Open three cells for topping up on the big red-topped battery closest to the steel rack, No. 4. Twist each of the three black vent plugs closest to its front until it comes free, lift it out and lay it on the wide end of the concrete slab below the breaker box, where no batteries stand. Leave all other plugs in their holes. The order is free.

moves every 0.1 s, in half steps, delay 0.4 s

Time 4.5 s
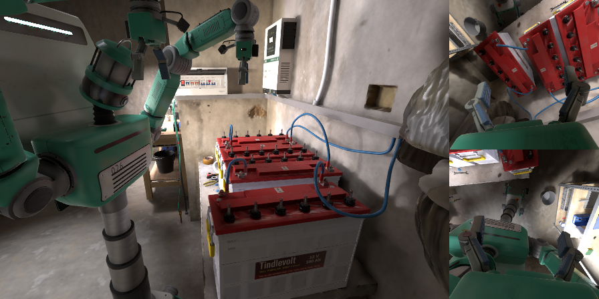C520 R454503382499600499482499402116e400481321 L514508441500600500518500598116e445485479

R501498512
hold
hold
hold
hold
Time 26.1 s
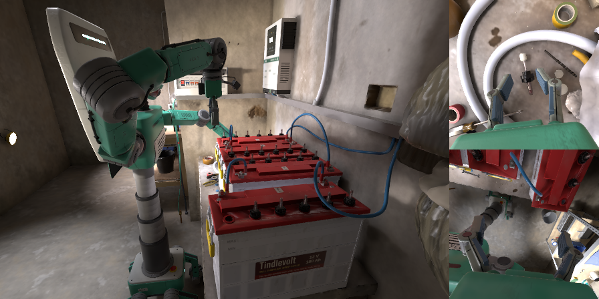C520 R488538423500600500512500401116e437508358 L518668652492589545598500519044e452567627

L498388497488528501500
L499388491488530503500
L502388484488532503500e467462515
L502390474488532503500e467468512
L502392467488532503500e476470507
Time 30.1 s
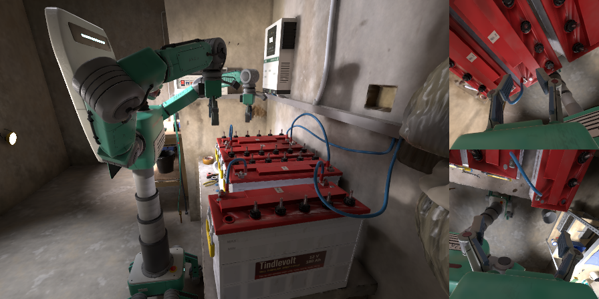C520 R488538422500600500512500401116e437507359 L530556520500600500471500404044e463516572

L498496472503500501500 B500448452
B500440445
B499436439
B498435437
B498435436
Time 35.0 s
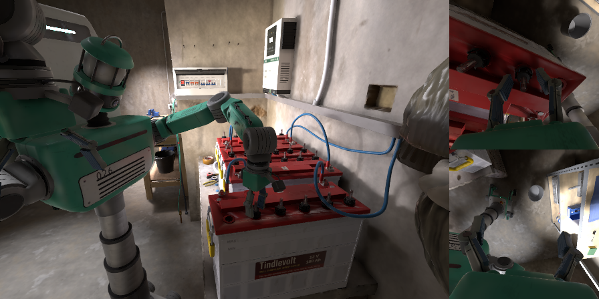C520 R437538312500600500464500407116e363507280 L519598379500600500430500429044e494531460

L499498503500500500460
L498498504500500500460
L498496504500500500460
hold
L497496502500500500465
hold
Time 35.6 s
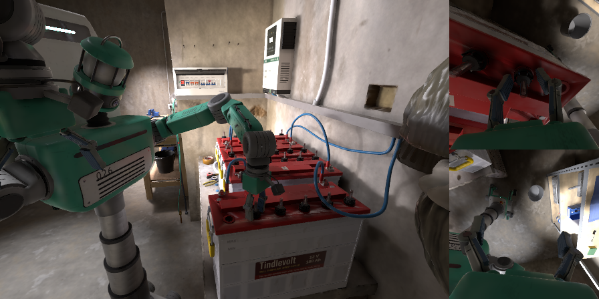C520 R437538313500600500464500407116e363507280 L519599379500600499429500429044e495532461

L497496502500482500500e500506493
L497496502500450500500
L497496502500416500500
L497496502500394500500e491488487
L498496501500384500500
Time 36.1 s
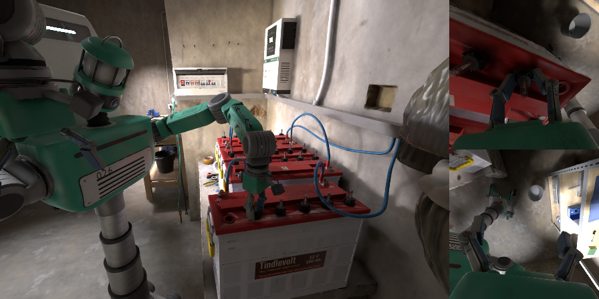C520 R437538313500600500464500407116e363507280 L520599379500600500431500427033e495532461

L498496501500384500500
L497496502500386500500e487484485
L497496502500386500500
L497496502500386500500
L497496502500386500500e485486481
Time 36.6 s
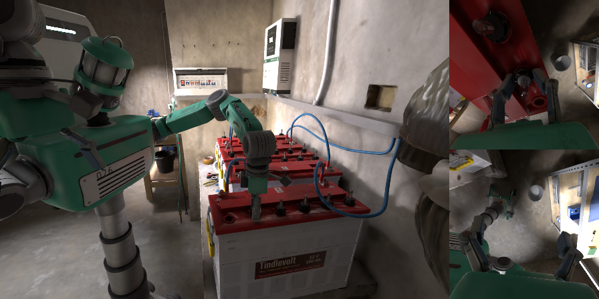C520 R437538313500600500464500407116e363507279 L520599379500600500505500400033e493528459

L497496502500386500500
L497494502500386500500
L497494502500386500500e483486478
L497494502500386500500
L497494502500386500500
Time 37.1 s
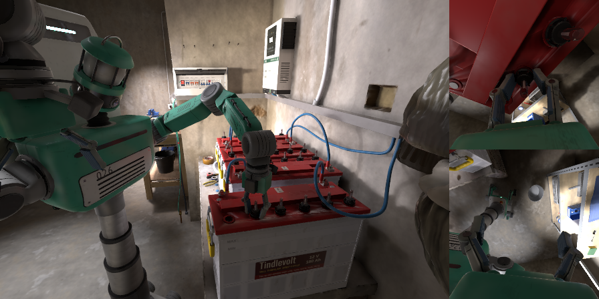C520 R437538313500600500464500407116e363508279 L520598379500600500589500453033e489522456

L497494502500386500500
L497494502500386500500e482490476
L497494502500386500500
L497494502500386500500
L497494502500386500500
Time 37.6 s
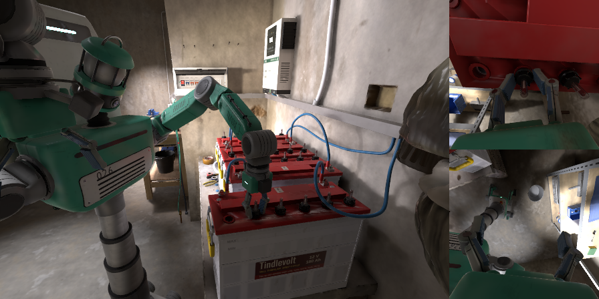C520 R437538313500600500464500407116e363508280 L520598379500600500585500553033e483516452

L497494502500388500500
L497494502500388500500e477496472
L497494502500386500500
L497494502500386500500
L497494502500386500500e480500475
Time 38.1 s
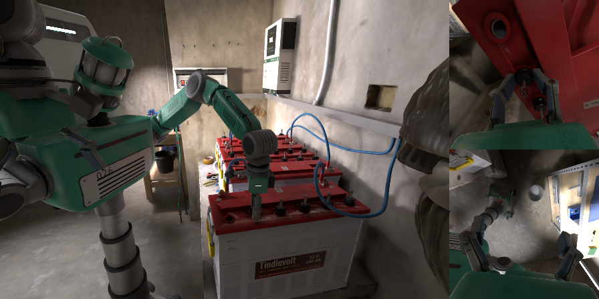C520 R437538313500600500464500407116e363508279 L520598379500600500487500599033e475511444

L497494502500388500500e490502485
L497488502500412500500e501504497
L497476502500456500500e506500506
L498460504e504496509
L499442506
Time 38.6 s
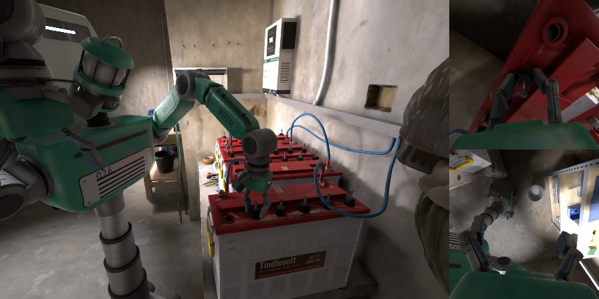C520 R437538313500600500464500407116e363508280 L520598379499600500412500548033e469509439

L499426506500506500500
L501410504500518500500
L497404507500528500500
L492402510500532500500
L485406517500534500500
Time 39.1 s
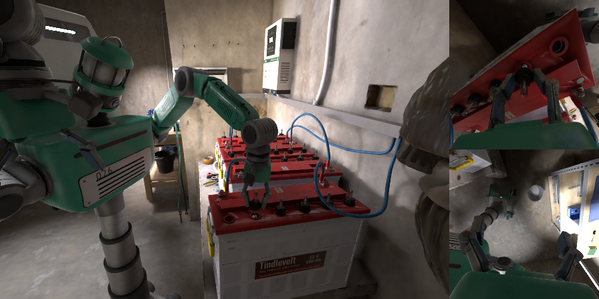C520 R437538312500600500464500407116e363507280 L519586379500600500402500521033e467505442

L477408527500534500500e491474530
L468414538500532500500
L460422549501532502500
L457436551501530502500
L461454546500526500500
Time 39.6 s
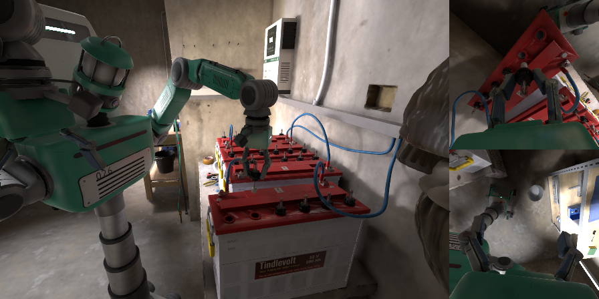C520 R437538312500600500464500407116e363507280 L517562382500600500412500548033e463497449

L471472532500516500500
L487486516501508502500
hold
hold
hold
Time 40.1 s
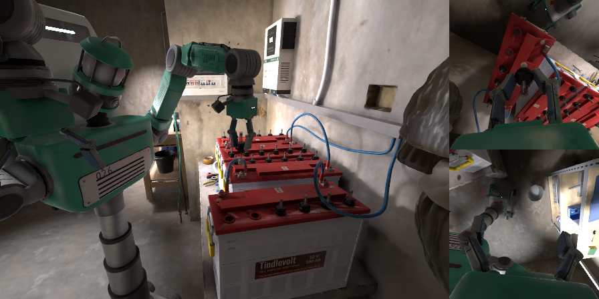C520 R437538313500600500464500407116e363507280 L507547393500600500426501568033e456487461

hold
hold
B499505507
B496514518
B493524532
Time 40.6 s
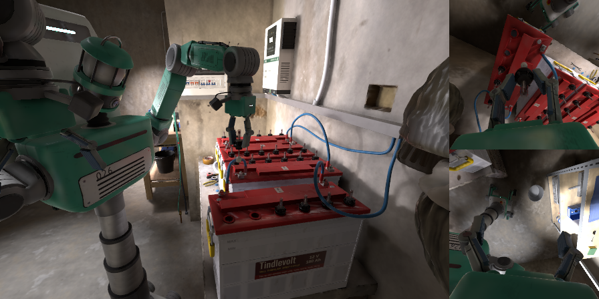C520 R437538312500600500464500407116e363508280 L507547393499600500427499569033e456487461

B490533544
B488542555
B486549564
B484553571
B482555576
